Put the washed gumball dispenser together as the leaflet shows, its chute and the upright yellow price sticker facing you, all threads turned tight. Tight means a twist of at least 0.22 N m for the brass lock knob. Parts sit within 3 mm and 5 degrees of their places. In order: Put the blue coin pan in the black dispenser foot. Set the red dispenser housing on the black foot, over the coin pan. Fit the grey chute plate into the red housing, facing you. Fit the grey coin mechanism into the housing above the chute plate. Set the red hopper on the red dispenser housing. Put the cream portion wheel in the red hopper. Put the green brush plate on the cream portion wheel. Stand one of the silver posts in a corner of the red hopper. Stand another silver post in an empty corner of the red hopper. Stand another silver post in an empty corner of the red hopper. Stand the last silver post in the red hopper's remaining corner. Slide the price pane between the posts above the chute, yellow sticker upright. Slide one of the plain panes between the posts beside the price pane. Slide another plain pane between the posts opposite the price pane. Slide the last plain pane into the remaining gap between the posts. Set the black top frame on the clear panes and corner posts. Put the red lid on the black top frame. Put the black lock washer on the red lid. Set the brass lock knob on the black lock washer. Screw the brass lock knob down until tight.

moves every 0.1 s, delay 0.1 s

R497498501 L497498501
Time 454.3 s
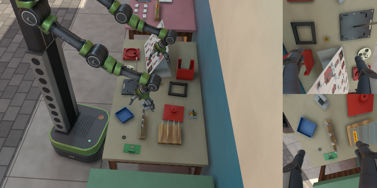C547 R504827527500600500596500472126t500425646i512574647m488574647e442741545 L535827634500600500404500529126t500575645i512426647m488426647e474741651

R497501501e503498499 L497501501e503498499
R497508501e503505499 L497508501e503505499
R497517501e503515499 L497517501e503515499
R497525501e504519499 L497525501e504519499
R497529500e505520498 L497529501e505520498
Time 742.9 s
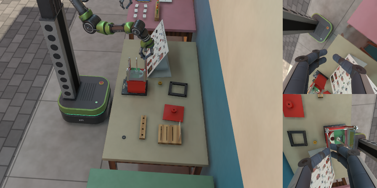C547 R510800614490599501401490508000t500493644i512507646m488507646e421760651 L470799773479597485588526540014t500516645i512485646m488485646e388776782

R499484501
R499489501
hold
hold
hold
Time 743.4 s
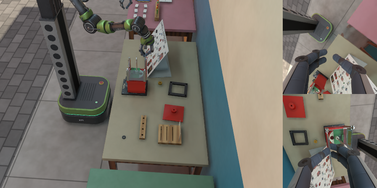C547 R510795614490600501401490508000t500493644i512507646m488507646e422760650 L470799773479597485588526540014t500516645i512485646m488485646e388776782

hold
R498499500
R497500500
R497502501
R497504501t500525485i500474484m500474484
R498505501
R499506501
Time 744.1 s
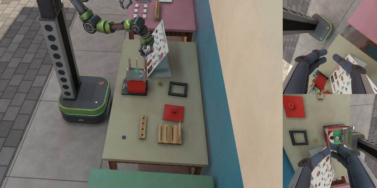C547 R510796614490599501401490508000t500493644i512507646m488507646e422760650 L470799773479597485588526540014t500516645i512485646m488485646e388776782

R499506501
R499507501
R499507500
R499507500
R499506500
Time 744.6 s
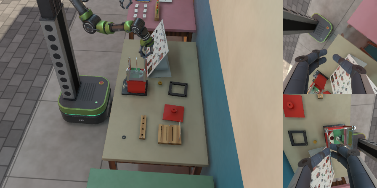C547 R510799614490599501401490508000t500493644i512507646m488507646e421760651 L470799773479597485588526540014t500516645i512485646m488485646e388776782

R499506501
R499505501
hold
hold
hold
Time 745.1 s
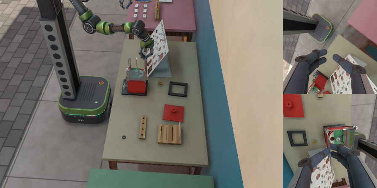C547 R510801614490599501401490508000t500493644i512507646m488507646e421761651 L470799773479597485588526540014t500516645i512485646m488485646e388776782

hold
R498502501
R498506501
R498511501
R499516500
R499524500501501499500
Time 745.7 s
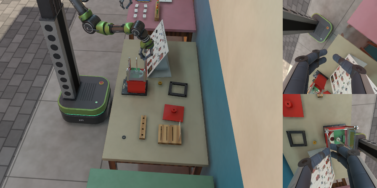C547 R510803614490599501401490508000t500493644i512507646m488507646e420761651 L470799773479597485588526540014t500516645i512485646m488485646e388776782

R499532500
R498538501
R499539501
R499534501
R499526501
